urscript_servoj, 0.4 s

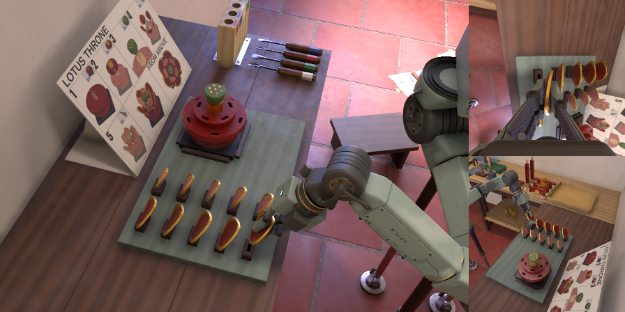R joints -116 73 63 131 91 93 80, 524 300 131, 48 1 -88, 88 0 48, 7. Torso joints 606. Base. Camera 486 835 971, 13 -63 -76, -97 -26 5
servoj([-2.0250, 1.2810, 1.0946, 2.2816, 1.5939, 1.6308, 1.3904])
rq_move(240)
set_torso([0.606])
set_base([0.000, 0.000, 0.0000])

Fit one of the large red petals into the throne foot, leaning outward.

servoj([-1.8687, 1.4671, 1.0141, 2.4121, 1.5595, 1.6628, 0.8410])
rq_move(255)
set_base([0.000, 0.000, -0.0002])
